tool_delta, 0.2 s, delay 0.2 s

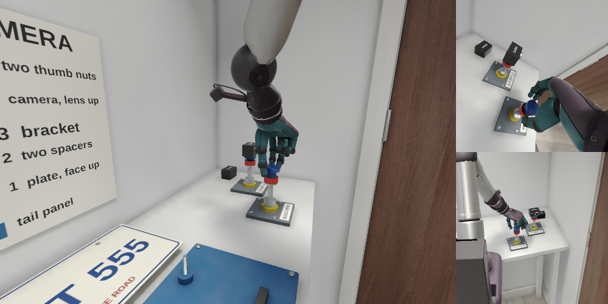R 100 145 483, 2 100 3, 58 -3 81, 44, tips 15 17 125, 24 75 125, 6 76 125, -10 42 57, -22 41 52. Base. Camera 259, 0 22 98, 100 -1 0

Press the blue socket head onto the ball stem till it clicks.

R522497514486500499505t500497500i500504501m500503500r500499506l500498505 B500500500
